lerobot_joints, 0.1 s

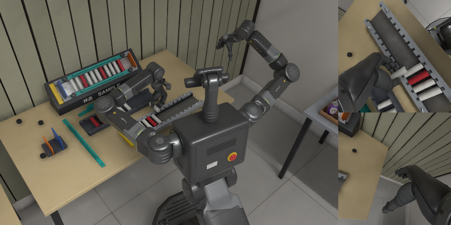R joints 120 71 -71 105 -94 95 -147, 473 -368 267, 0 0 -100, 100 0 0, 96, tips 15 -12 123, 21 106 124, 4 106 125, -13 107 122, -28 104 102. L joints 98 24 -77 101 91 -97 -1, 434 65 79, -11 51 -85, -18 83 53, 14, tips 15 -33 124, 23 -62 125, 6 -62 125, -10 -42 56, -22 -42 51. Torso joints 185. Base. Camera -657 584 1260, 61 -34 -71, -46 -89 3
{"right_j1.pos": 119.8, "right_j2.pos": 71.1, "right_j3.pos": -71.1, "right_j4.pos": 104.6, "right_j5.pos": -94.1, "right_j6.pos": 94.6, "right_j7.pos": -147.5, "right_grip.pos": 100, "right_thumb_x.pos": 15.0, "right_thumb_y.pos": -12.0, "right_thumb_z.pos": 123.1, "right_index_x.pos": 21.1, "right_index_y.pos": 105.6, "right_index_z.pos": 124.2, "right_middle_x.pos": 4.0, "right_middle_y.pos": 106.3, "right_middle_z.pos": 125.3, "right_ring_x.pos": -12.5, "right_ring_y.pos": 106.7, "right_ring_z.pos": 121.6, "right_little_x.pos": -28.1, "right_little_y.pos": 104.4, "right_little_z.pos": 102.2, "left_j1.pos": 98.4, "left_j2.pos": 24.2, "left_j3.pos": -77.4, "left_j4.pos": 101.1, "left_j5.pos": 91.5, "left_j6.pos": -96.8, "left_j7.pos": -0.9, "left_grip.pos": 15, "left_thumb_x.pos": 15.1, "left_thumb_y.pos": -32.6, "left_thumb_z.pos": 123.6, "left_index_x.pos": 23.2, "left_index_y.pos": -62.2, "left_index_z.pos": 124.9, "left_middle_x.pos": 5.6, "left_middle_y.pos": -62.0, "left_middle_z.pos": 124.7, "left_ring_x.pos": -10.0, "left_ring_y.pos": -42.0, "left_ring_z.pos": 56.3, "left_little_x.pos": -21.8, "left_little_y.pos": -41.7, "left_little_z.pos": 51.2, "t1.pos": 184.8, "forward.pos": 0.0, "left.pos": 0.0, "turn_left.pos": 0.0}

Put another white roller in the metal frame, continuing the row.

{"right_j1.pos": 119.9, "right_j2.pos": 71.1, "right_j3.pos": -71.1, "right_j4.pos": 104.6, "right_j5.pos": -94.1, "right_j6.pos": 94.7, "right_j7.pos": -147.4, "right_grip.pos": 100, "right_thumb_x.pos": 14.9, "right_thumb_y.pos": -12.0, "right_thumb_z.pos": 123.1, "right_index_x.pos": 21.1, "right_index_y.pos": 105.6, "right_index_z.pos": 124.2, "right_middle_x.pos": 3.9, "right_middle_y.pos": 106.3, "right_middle_z.pos": 125.3, "right_ring_x.pos": -12.6, "right_ring_y.pos": 106.7, "right_ring_z.pos": 121.6, "right_little_x.pos": -28.2, "right_little_y.pos": 104.3, "right_little_z.pos": 102.2, "left_j1.pos": 97.9, "left_j2.pos": 19.6, "left_j3.pos": -80.2, "left_j4.pos": 104.6, "left_j5.pos": 91.1, "left_j6.pos": -99.3, "left_j7.pos": 7.6, "left_grip.pos": 0, "left_thumb_x.pos": 16.3, "left_thumb_y.pos": -46.7, "left_thumb_z.pos": 118.7, "left_index_x.pos": 22.5, "left_index_y.pos": -54.5, "left_index_z.pos": 122.1, "left_middle_x.pos": 5.4, "left_middle_y.pos": -54.5, "left_middle_z.pos": 121.8, "left_ring_x.pos": -10.5, "left_ring_y.pos": -41.5, "left_ring_z.pos": 56.8, "left_little_x.pos": -21.2, "left_little_y.pos": -40.8, "left_little_z.pos": 51.8, "t1.pos": 184.7, "forward.pos": -0.1, "left.pos": 0.1, "turn_left.pos": 0.0}
